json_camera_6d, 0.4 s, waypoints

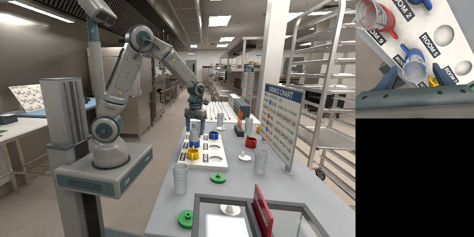R 91 66 970, 0 97 26, 75 17 -63, 79. Base. Camera 422, 0 -97 -26
{"arm": {"position": [0.091, 0.066, 0.970], "rotation": [0.658, -0.194, 0.728, 0.753, 0.173, -0.635], "gripper": 0.079}, "base": [0.000, 0.000, 0.000]}

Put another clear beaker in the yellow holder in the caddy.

{"arm": {"position": [0.079, 0.025, 0.901], "rotation": [0.658, -0.194, 0.728, 0.753, 0.172, -0.635], "gripper": 0.079}, "base": [0.000, 0.000, 0.000]}
